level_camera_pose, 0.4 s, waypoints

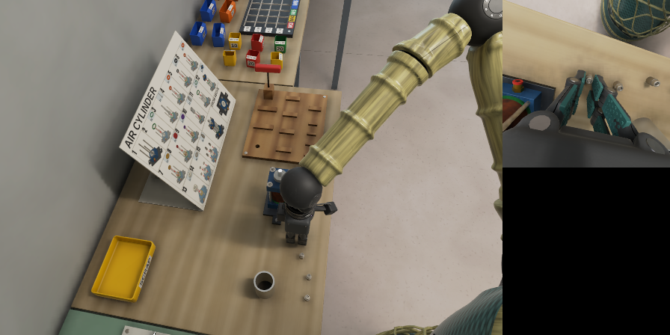R 58 902 402, 0 100 0, -19 0 -98, 15. Base. Camera 921, -5 83 56, 100 7 0
R515725351500600500481500402015 B500500500

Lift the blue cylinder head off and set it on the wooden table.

R515725351500600500481500402026
